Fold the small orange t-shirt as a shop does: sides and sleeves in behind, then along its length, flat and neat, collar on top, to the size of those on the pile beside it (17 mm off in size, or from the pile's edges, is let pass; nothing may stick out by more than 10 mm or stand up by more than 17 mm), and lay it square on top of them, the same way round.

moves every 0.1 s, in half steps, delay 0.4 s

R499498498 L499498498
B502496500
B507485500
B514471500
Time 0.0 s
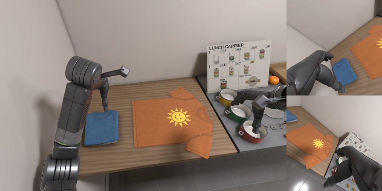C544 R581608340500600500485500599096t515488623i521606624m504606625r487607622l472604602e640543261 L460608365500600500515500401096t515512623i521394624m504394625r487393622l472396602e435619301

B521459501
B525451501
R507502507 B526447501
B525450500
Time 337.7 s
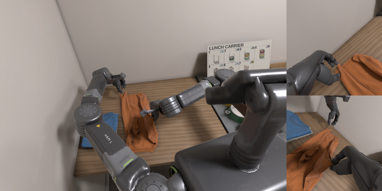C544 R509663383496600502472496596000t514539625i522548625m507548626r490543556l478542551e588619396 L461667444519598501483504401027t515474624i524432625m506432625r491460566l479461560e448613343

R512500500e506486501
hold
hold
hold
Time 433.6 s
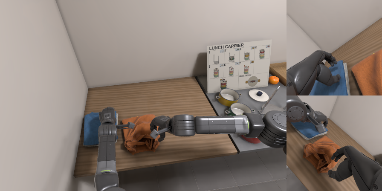C544 R510662357486599498459496591035t515521625i524572625m506572626r490540566l478539560e607617331 L452673391490589545520546413035t514478624i524428625m506428625r490460566l478461560e477623274

hold
hold
hold
L506494494496498500500t501502501
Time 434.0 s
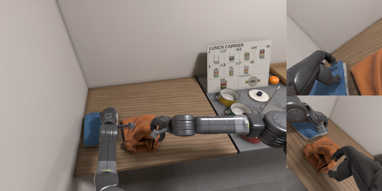C544 R510662357486599498459496591035t515521625i524572625m506572626r490540566l478539560e607617331 L453673391490589545520546413036t514479624i524428625m506428625r490460566l478461560e477622274

L505488492493498500500
L505484490489498497500t501502501
L503482486486496497500t501500500
L504484483482496497500t500498500
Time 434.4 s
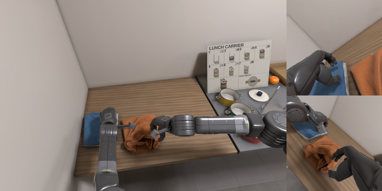C544 R510662357486599498459496591035t515521625i524572625m506572626r490540566l478539560e607617331 L453673391490589544520546413036t515479624i524428625m506428625r490460566l478461560e477622274

L503490479479496497500
L503494479475496494500
L501498476474496492500
L500498477472496494500
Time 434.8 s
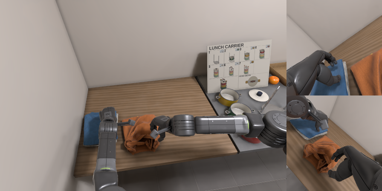C544 R510662357486599498459496591035t515521625i524572625m506572626r490540566l478539560e607617331 L453671390491592538522539411038t516481625i524428625m506428625r490460566l478461560e477619274

L499498475472496494500
L502498477475496494500
L503502479478496495500
L503508482482496494500
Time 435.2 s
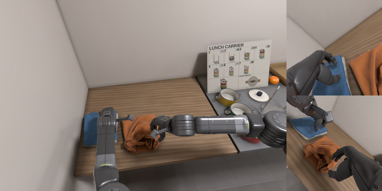C544 R510662357486599498459496591035t515521625i524572625m506572626r490540566l478539560e607617331 L453671385494597522526522406036t516479625i524428625m506428625r490460566l478461560e478617276

L502512485485496495500
L502514485489496497500
L504512488492498498500
hold
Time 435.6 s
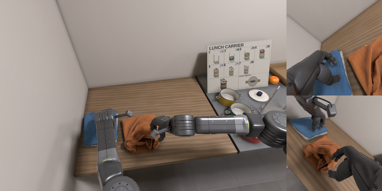C544 R510662357486599498459496591035t515521625i524572625m506572626r490540566l478539560e607617331 L453672381498600506529506404036t515479625i524428625m506428625r490460566l478461560e482617279

L506500494497500499500
hold
hold
hold
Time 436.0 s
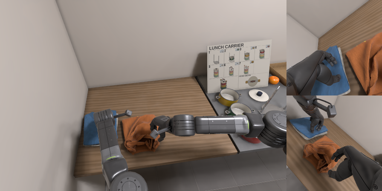C544 R510662357486599498459496591035t515521625i524572625m506572626r490540566l478539560e607617331 L453675379500600499531499405036t515479625i524428625m506428625r490460566l478461560e487618283

hold
hold
L504498495i500501500
L504500495
hold
L504502495
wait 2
Lm500501500
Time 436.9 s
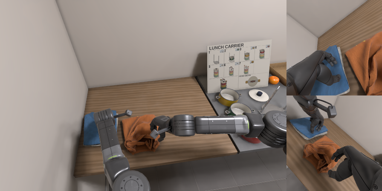C544 R510662357486599498459496591035t515521625i524572625m506572626r490540566l478539560e607617331 L453675379500600498531498405036t515479625i524428625m506428625r490460566l478461560e488619284

Li500499500
hold
L507498493500502500500
L509500492500504500500
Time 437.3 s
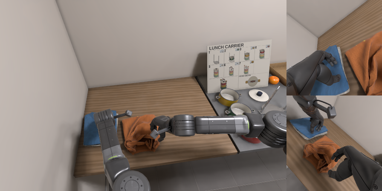C544 R510662357486599498459496591035t515521625i524572625m506572626r490540566l478539560e607617331 L453675379500600498531498405035t515479625i524429625m506428625r490460566l478461560e489619284

L511500491
L512498493500504500500m500499500
L512498493
L510498494
L510498494500502500500
